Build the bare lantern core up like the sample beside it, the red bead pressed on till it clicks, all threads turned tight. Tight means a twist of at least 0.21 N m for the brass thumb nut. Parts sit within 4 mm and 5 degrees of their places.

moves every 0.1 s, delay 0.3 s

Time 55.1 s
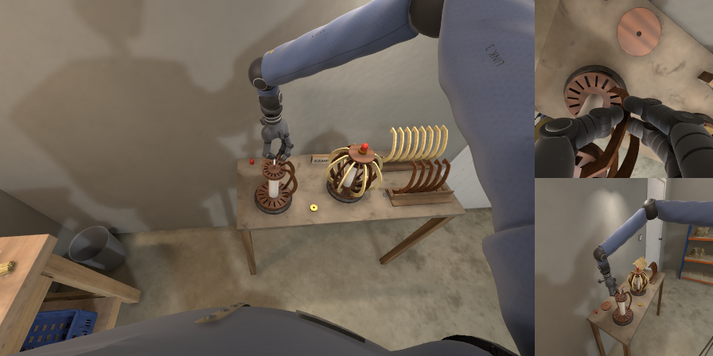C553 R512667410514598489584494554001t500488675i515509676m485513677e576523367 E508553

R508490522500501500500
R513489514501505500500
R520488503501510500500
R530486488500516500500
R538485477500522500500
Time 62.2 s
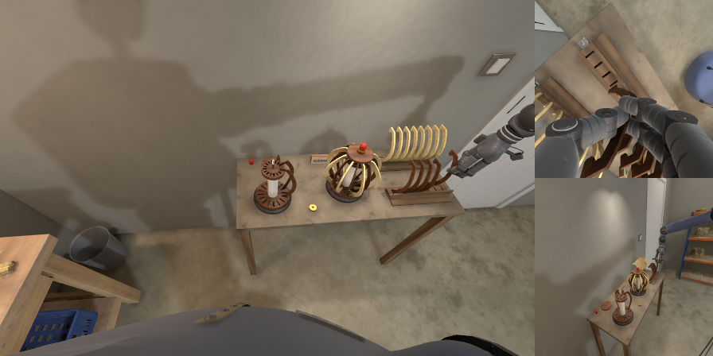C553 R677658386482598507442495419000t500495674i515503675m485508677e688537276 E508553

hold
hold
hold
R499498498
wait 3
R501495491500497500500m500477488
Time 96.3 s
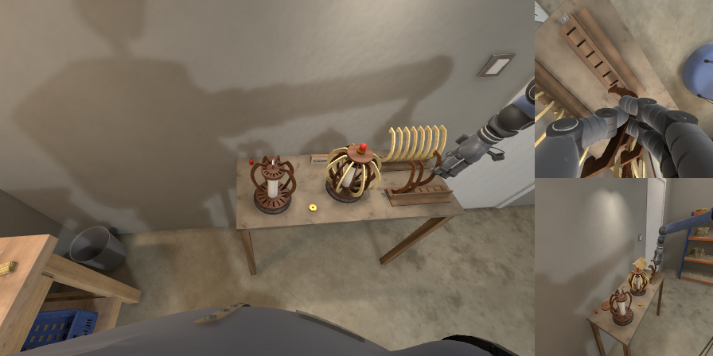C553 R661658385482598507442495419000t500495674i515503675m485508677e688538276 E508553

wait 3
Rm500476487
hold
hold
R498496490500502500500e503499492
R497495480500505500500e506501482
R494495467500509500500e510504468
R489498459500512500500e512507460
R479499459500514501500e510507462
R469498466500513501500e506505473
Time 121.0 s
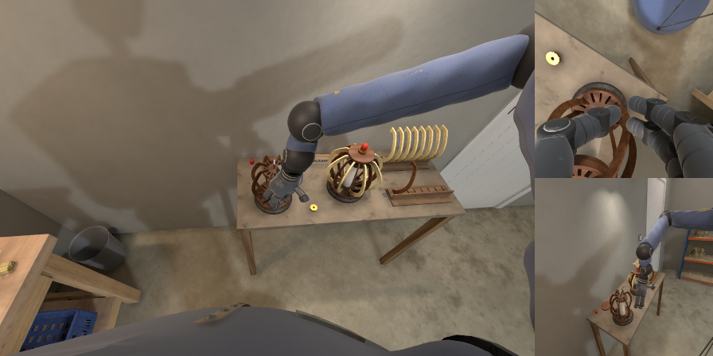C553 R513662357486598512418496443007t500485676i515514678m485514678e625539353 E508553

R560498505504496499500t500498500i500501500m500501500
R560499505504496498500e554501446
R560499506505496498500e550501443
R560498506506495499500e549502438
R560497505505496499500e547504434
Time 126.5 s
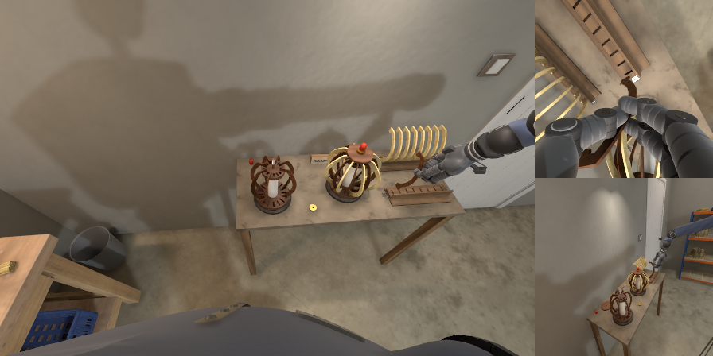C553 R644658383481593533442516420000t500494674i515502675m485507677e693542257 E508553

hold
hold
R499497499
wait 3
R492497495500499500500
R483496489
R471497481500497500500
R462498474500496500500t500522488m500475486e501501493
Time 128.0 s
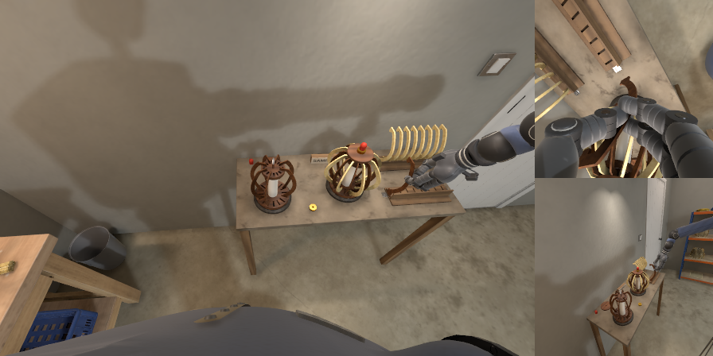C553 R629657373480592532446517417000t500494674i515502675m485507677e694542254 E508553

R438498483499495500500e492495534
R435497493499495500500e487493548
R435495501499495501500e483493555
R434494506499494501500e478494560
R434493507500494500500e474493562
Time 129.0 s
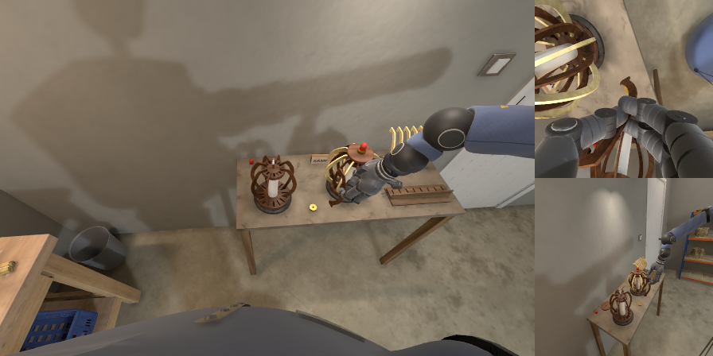C553 R565656362475593527463516409000t500494674i515502675m485507677e679538298 E508553

R436502508500494501500e455504550
R443509507500494501500e457509543
R453514507501495501500e463513534
R469513508501497501500e475513522
R482510508e489512512
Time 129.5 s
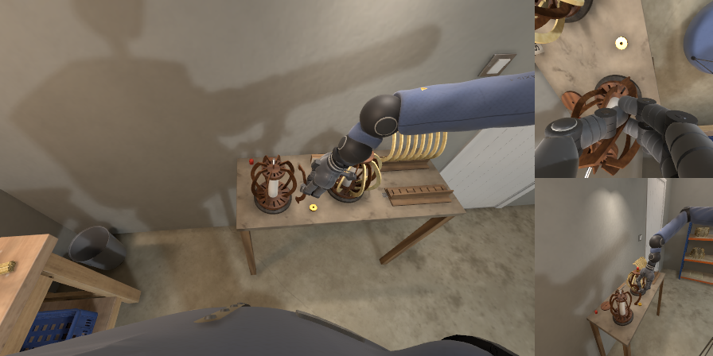C553 R532655366473593524473516405000t500494674i515502675m485507677e655536330 E508553

R492505504e497508503
Re502505499
hold
hold
R499500499
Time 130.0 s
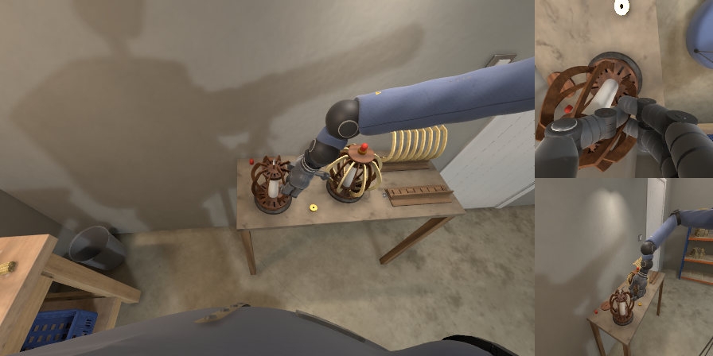C553 R518661370471593522477516404000t500494674i515502675m485507677e642540341 E508553

R500501499
R501503498
R501504497t500521488
R500504498
R499503499
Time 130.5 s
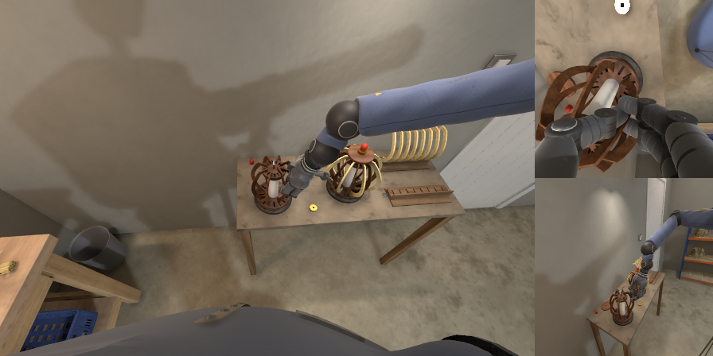C553 R518662370471593523477516404000t500494674i515502675m485507677e642541341 E508553

R499504499
R498503499500499499500
R497502499500499498500
R496501499501499498500t500521489m500473484
R497502499
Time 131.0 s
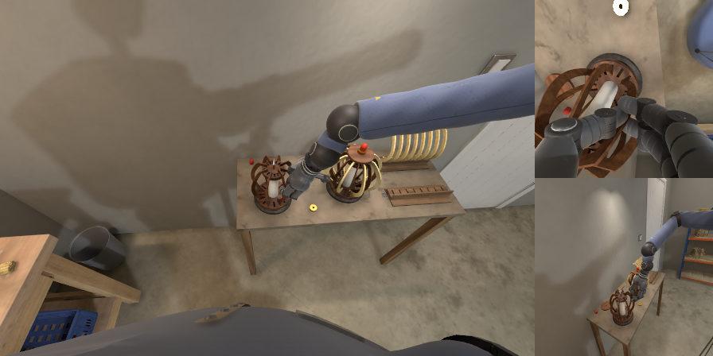C553 R518664370471593523477516404000t500494674i515502675m485507677e643543341 E508553

R498503499
R499504499
R499504499
R499503499
hold
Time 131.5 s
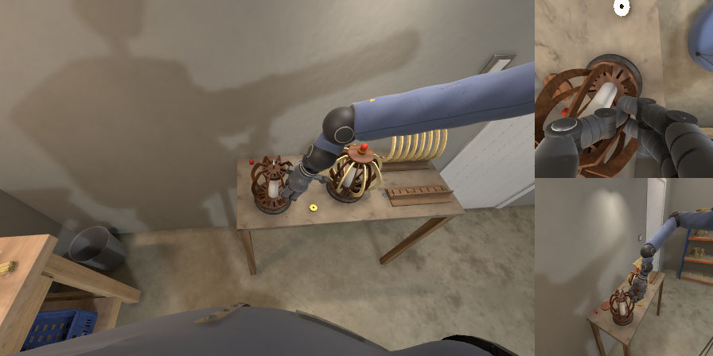C553 R518666370472593523479517404000t500494674i515502675m485506677e641544342 E508553

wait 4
R499500499
hold
hold
Rt500512494i500490495m500484492
Rt500501500i500499500m500498500
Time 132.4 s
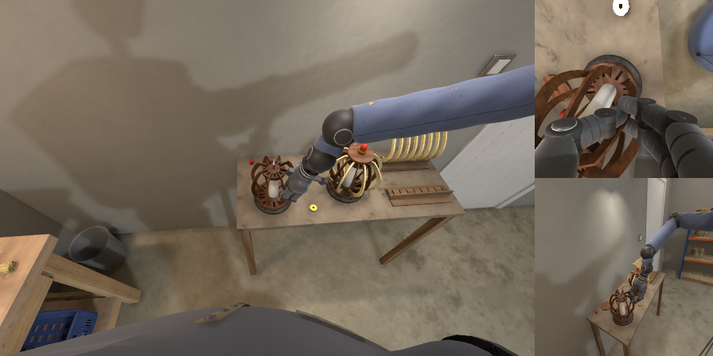C553 R518668370472593523479517404000t500494674i515502675m485506677e641545343 E508553

Rt500499500i500501500m500501500
Rt500498500i500502500m500502500
Rt500497499i500503499m500503499
Rt500497499i500503499m500503499
Rt500497500i500503500
Rt500497500
Rt500499500
Rt500499501i500504501m500502500
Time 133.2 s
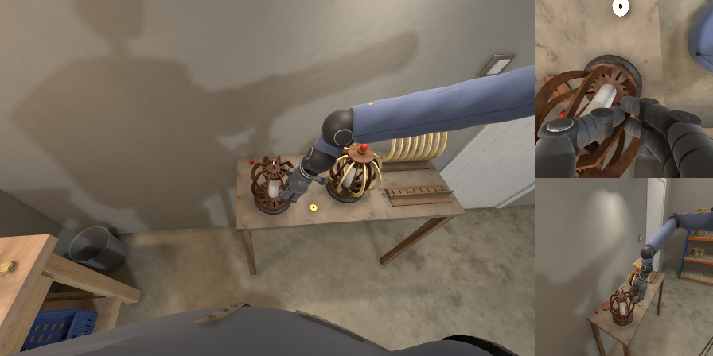C553 R518668370472593523479517404000t500490674i515505675m485511677e641545342 E508553

R498499498t500498502i500506502m500502501
Ri500506502m500502501
R500497495t500498501
R504494489i500503501
R508492482
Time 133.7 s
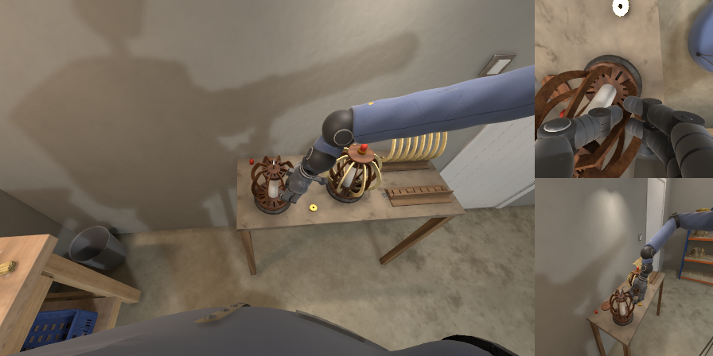C553 R518668369472593523479517404002t500487675i515510676m485513677e641545343 E508553

R511490477t500499500
R516490478
R523491485500501499500e524493479
R535492493499503499500e532491471
R547492498499505500500e543491458
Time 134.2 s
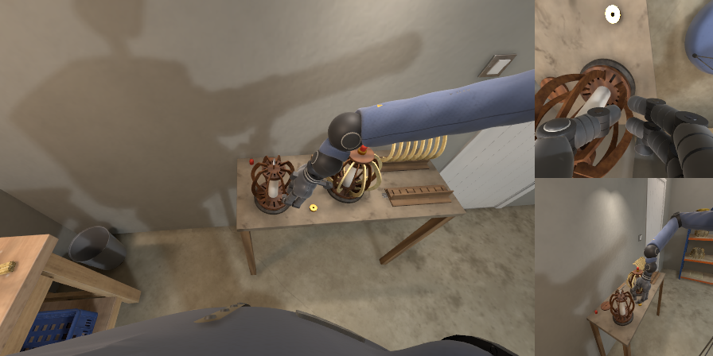C553 R521665363472593523479517404007t500485676i515514678m485514678e645544339 E508553

R556492501499506500500
R561492503500506500500
R562493504499506499500e546497439
R562493505499506499500e539494442
R561493507499506499500e533495445
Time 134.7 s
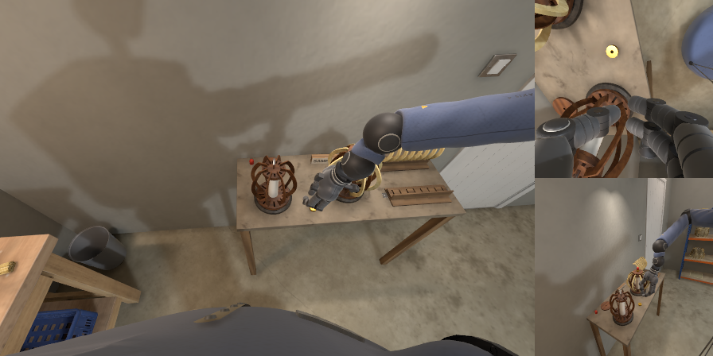C553 R541661359474593524473517405008t500484676i515514678m485514678e663540322 E508553

R561493509499506499500
R562495509498506499500
R563494511498506499500
R562495513498506499500t500499500i500501500m500501500e516499459
R560496516498506499500e512497467
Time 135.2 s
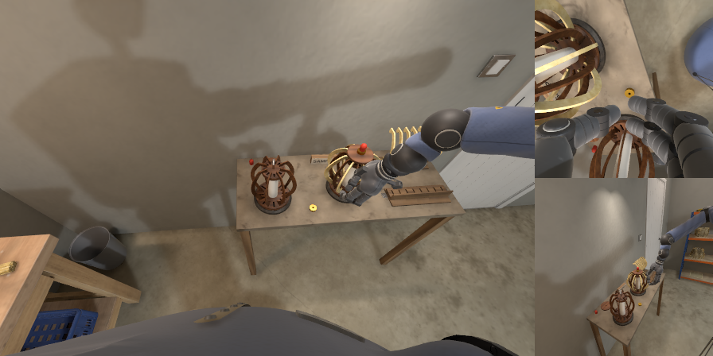C553 R574659363477594525463516408008t500484676i515514678m485514678e682539292 E508553

R559497519498506498500m500502500
R558498522498505498500
R558500524499505499500
R557500526499506499500e502500493
R557500527498506498500t500499500i500501500e500497501
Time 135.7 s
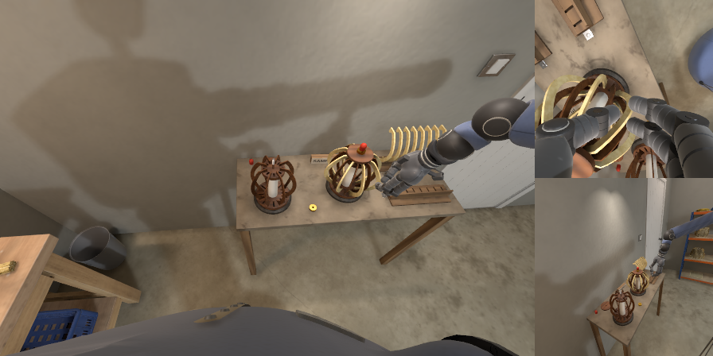C553 R607657371480595524454512412009t500483676i515515678m485515678e689538273 E508553

R556500528498505498500e498498507
R555501528498505499500e497500510
R555502529499505499500e495500515
R555502530499506499500e494501518
R555502530499506499500e492501523
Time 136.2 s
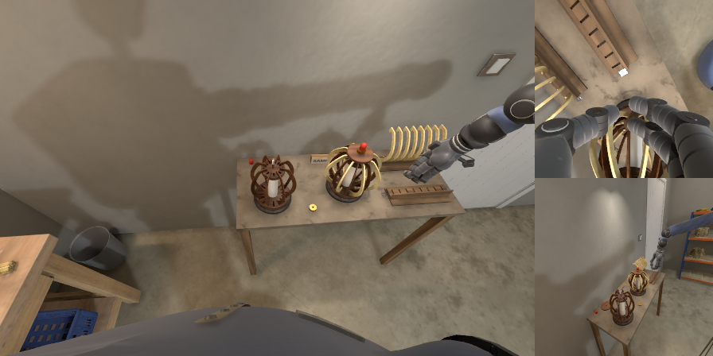C553 R637657385483596522446510417011t500483676i515516678m485516678e690537270 E508553

R555503530499505499500e492502524
R554502531500505498500e489502529
R553504531500505498500e486505534
R552504532500505499500e485507536
R549506531500505499500e482509540
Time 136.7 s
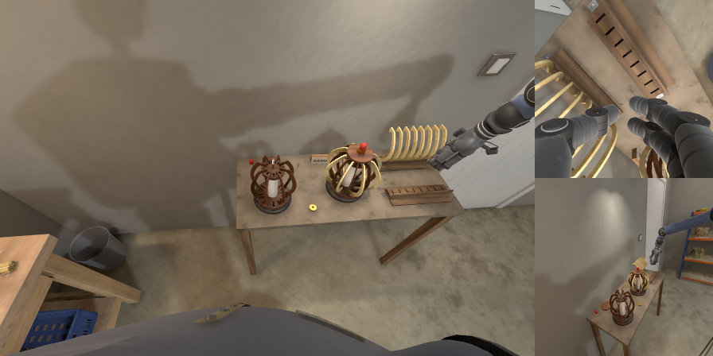C553 R667659400484596521438507422011t500482676i515516678m485516678e687537279 E508553

R542508530501505498500
R530509526501504498500
R516510519
R506507512
hold
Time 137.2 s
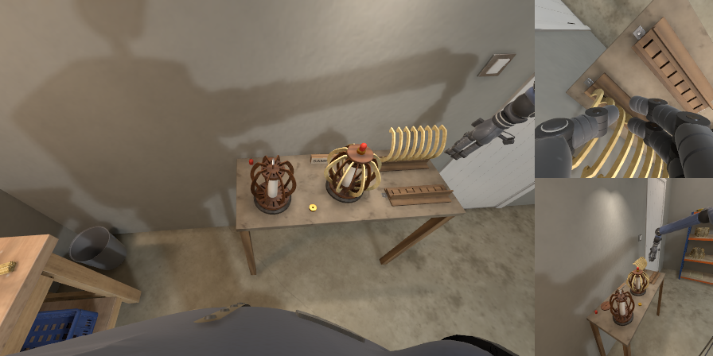C553 R694663416486597521432506427011t500482676i515516678m485516678e679540297 E508553

R498499500
hold
hold
hold
hold
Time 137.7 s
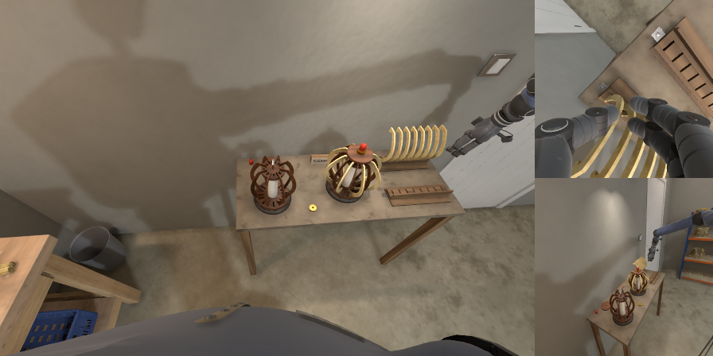C553 R699667422487597522431507428011t500482676i515516678m485516678e675543304 E508553

hold
R498497499
hold
hold
hold
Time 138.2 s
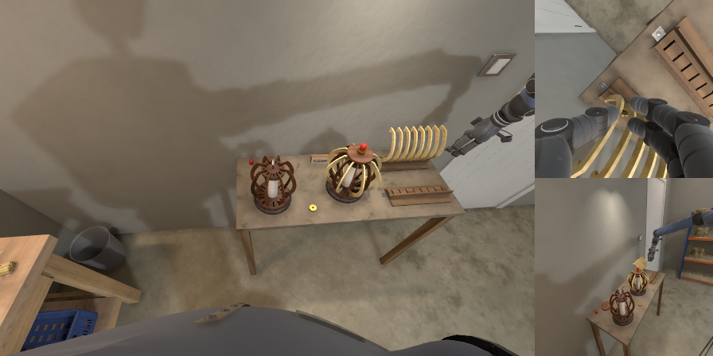C553 R699667422487597522431507428011t500482676i515516678m485516678e675543304 E508553

R496505505500500501500
R493510511
R494510513
R497506511
R500502508
R500500506
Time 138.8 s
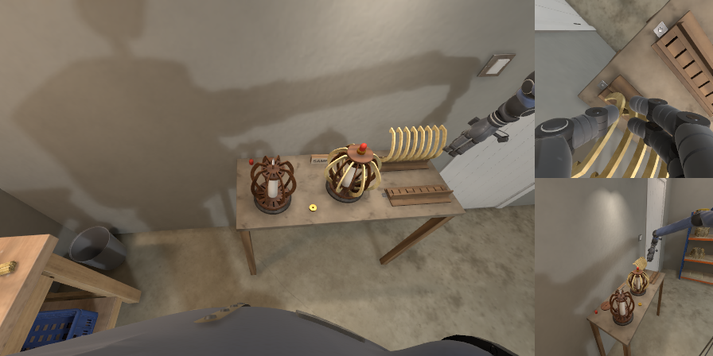C553 R698669425486597522430506428011t500482676i515516678m485516678e673545307 E508553

R499500503
R500499500
hold
R499498499
Rt500504500i500496500m500496500
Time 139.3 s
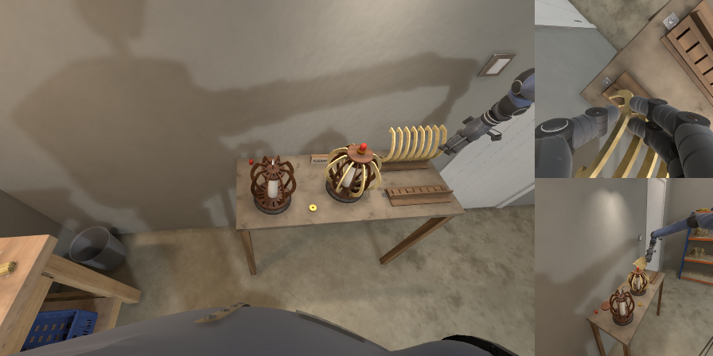C553 R698672430486597522431506428011t500482676i515516678m485516678e669548313 E508553

hold
Rt500504500i500496500m500496500
Rt500504500i500495500m500495500
Rt500504500
Rt500504500i500495500m500495500
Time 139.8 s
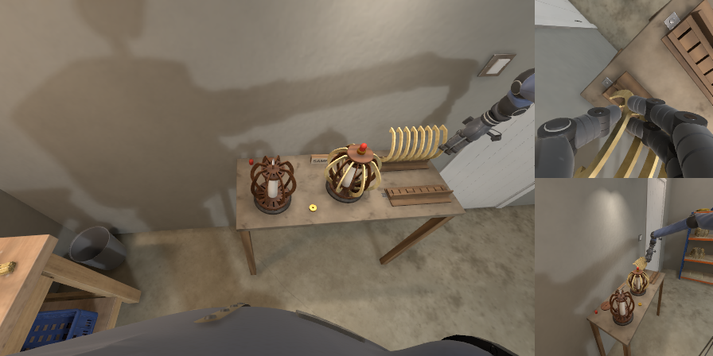C553 R698672430487597522430507428005t500486676i515513678m485513678e669548313 E508553

R499496499t500504498i500497498m500496498
R499494498t500515492i500489495m500488494
R498490498t500525485i500482490m500480489
R499486498t500526484i500482490m500477488
R499482499t500525486m500476488
